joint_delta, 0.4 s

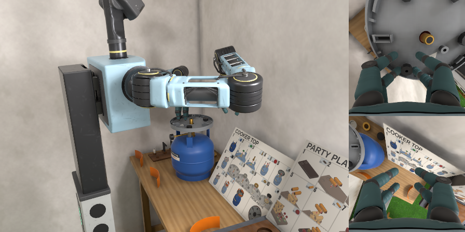R joints 87 47 -76 117 -98 90 -45, 461 -117 1120, 25 12 -96, 42 -91 0, 32, tips 19 -24 131, 19 24 131, -19 24 131, -19 -24 131. L joints 42 58 -46 119 70 -101 104, 412 247 999, 0 -1 -100, -58 -81 0, 34, tips 19 25 131, 19 -25 131, -19 -19 131, -19 19 131. Torso joints 789. Base. Camera -208 -1041 1466, 39 87 -31, 90 -42 -5

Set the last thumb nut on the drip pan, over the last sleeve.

R500500500500500500500499t500501500i500500500m500500500r500500500 L495500497498494507499501t500500500i500500500m500518493r500482493 B500500500
